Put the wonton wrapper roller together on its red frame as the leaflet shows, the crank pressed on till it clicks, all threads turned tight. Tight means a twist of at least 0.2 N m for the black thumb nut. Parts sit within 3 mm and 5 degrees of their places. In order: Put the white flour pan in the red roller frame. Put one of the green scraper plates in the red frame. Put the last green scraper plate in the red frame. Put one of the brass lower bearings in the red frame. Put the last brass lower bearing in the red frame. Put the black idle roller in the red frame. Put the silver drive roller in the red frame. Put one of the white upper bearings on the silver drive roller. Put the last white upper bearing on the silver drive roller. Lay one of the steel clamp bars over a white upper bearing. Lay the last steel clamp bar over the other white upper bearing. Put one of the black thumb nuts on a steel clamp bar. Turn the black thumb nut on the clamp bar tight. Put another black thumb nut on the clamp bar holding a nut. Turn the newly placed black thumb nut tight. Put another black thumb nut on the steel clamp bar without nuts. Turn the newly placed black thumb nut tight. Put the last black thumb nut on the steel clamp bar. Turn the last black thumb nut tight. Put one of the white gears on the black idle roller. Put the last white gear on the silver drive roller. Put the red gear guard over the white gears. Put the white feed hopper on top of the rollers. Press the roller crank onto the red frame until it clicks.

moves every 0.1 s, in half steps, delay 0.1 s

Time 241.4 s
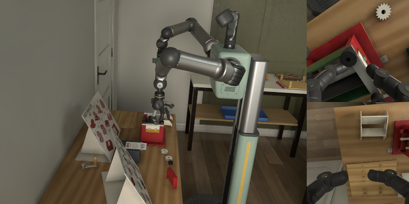C521 R522654768500600500497500400027t500477629i523602629m500521630r477602629e575567817 L521693670500600502442502419034t500523644i523414641m500471648r477414641e529583606

L543502467t500502501r500488492
L544500505i500495496m500511498
L545498545m500509498
L513500548i500497497m500502500r500496497e485498556
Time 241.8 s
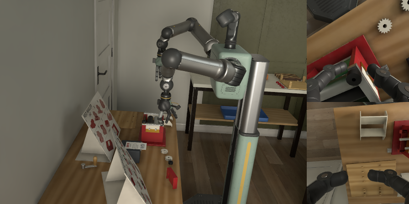C521 R522654767500600500497500400027t500477629i523602629m500521630r477602629e575567817 L531693671500600501441501419029t500524644i523403634m500477646r477403634e529584607

L479500533i500496496r500496496
L460498534i500496497
L460498536m500499500r500498498
L459500498t500490499r500498498
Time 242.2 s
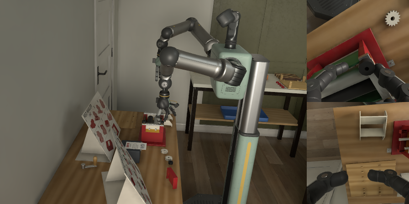C521 R522654768500600500497500400027t500477629i523602629m500521630r477602629e575567817 L523693678500600501441501419034t500529645i523398630m500477647r477402633e527584614

L459498454t500491499r500498498
L490498445t500497499r500498498
L528498463t500500499i500500499
L539500468t500501500r500494495
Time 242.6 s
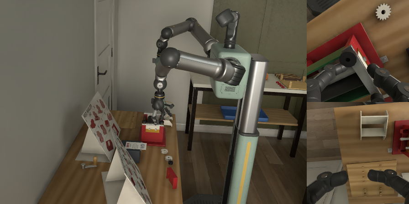C521 R522654768500600500497500400027t500477629i523602629m500521630r477602629e575567817 L521693670500600502442501419036t500524645i523399630m500470648r477403634e529584606

L541502467i500498498m500507499
L545500503i500498498m500511498r500496496e497496516
L544498547m500509498r500498498
L514498550m500502499
